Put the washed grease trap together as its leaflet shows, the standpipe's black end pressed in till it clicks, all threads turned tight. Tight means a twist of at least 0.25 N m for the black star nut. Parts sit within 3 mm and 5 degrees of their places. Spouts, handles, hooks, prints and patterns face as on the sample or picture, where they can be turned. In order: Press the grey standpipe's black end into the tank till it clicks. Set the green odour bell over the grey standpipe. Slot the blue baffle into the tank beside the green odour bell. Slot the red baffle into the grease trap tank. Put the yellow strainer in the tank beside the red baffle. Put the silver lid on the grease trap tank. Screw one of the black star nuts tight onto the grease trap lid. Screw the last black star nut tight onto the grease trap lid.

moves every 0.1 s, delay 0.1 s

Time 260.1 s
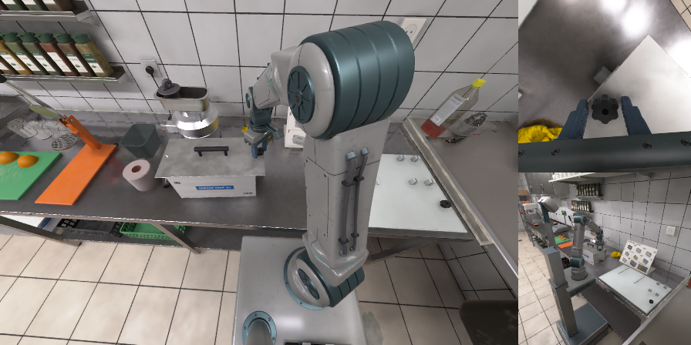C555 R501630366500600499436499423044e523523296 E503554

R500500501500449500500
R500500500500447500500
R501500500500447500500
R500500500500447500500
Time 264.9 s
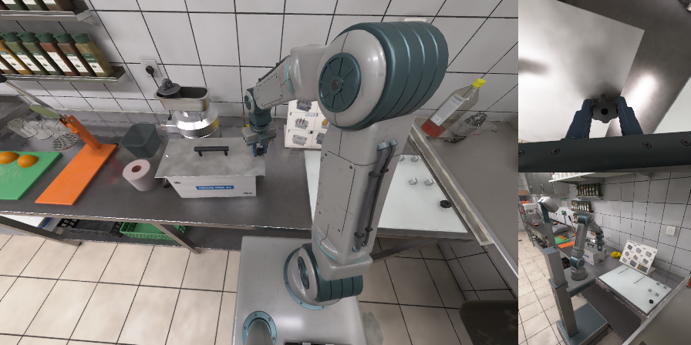C555 R500630366501600499595499531032e532523299 E503554

R501500500500553500500
R501500500500553500500
R501500500501553500500
R501500500501553500500
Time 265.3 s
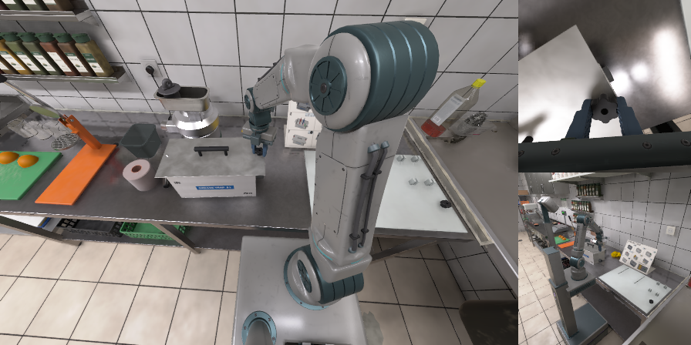C555 R500630366501600499589499454032e529523298 E503554

R501500500500553500500
R501500500500553500500
R502500500500553500500
R502500500500553500500
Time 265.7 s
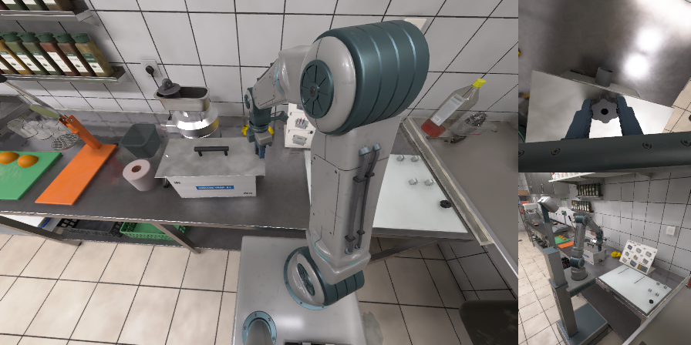C555 R500630366500600499530499405032e526523297 E503554

R502500500500553500500
R502500500500553500500
R501500500500548500500
R501500500500540500500
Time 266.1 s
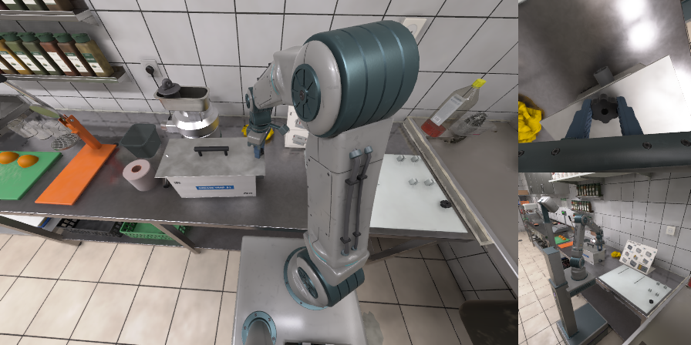C555 R500630366500600499455499411032e524523296 E503554

R501500499500527500500
R501500499500512500500
hold
hold
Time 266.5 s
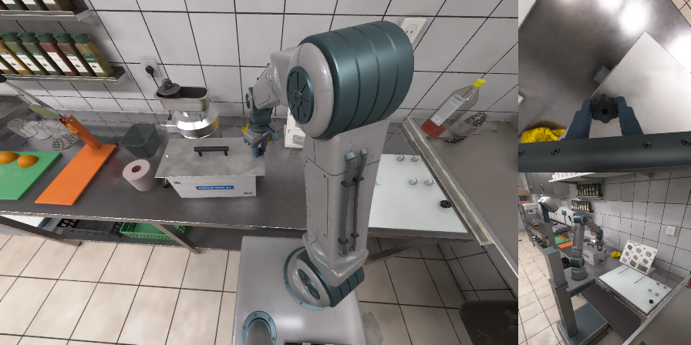C555 R500631366500600499428499430032e522523296 E503554

R502500499500499500513
hold
hold
R499500500
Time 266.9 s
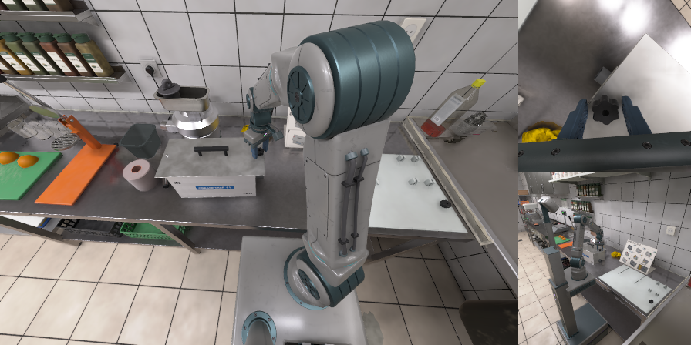C555 R501630366500600499428499430045e522523296 E503554

R499500500500498500500
R500500500500487500500
R500500500500473500500
R500500500500460500500
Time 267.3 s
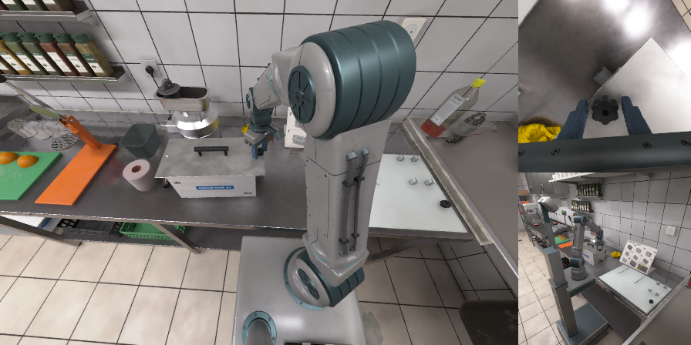C555 R501631366500600499438499421045e523523296 E503554

R500500500500452500500
R500500500500448500500
R500500500500447500500
R500500500500446500500
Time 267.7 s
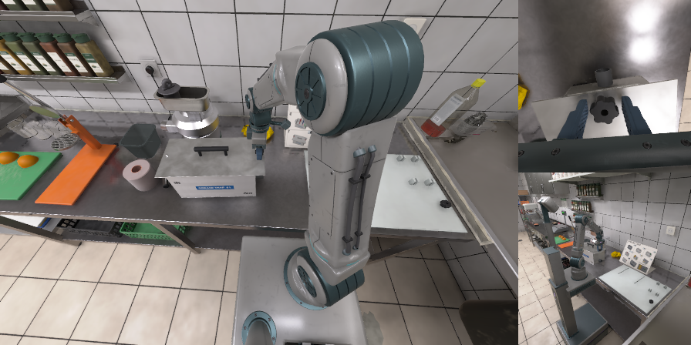C555 R500631366500600499505499400045e525523297 E503554

R501500500500446500500
R501500500500447500500
R500500500500447500500
R500499500500447500500
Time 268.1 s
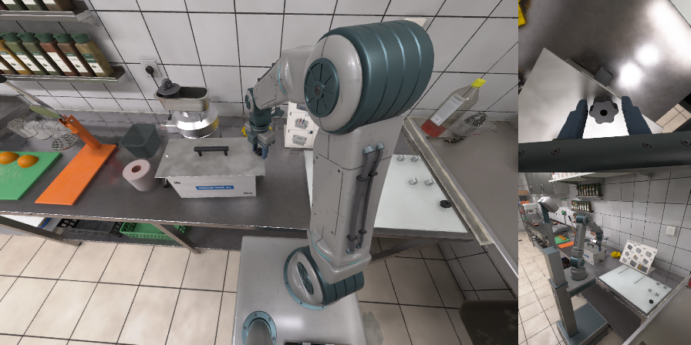C555 R501631366500600499575499434045e527523298 E503554

R500500500500447500500
R501500500500447500500
R500500500500447500500
R500500500500447500500
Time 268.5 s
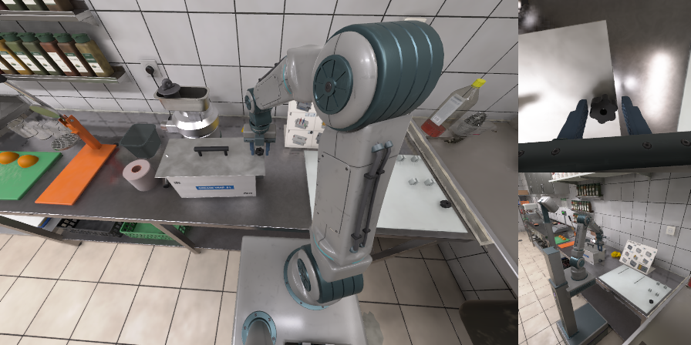C555 R501631366500600500600500507045e530523298 E503554

R500500500500447499500
R500500500500447499500
R500500500500446500500
R500500500500447500500
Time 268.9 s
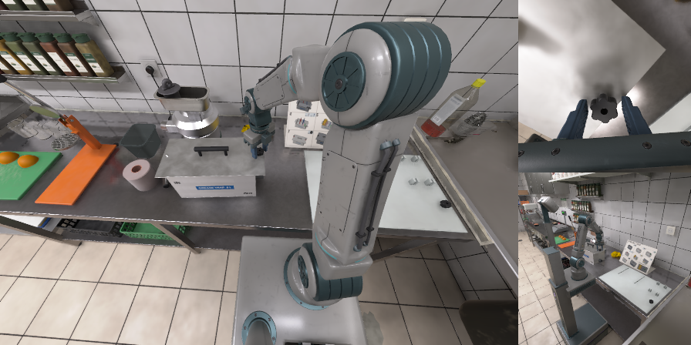C555 R501631366501600500565499576045e533523299 E503554

R500500501500447500500
R500500500500447500500
R500500500500447500500
R500499500500447500500
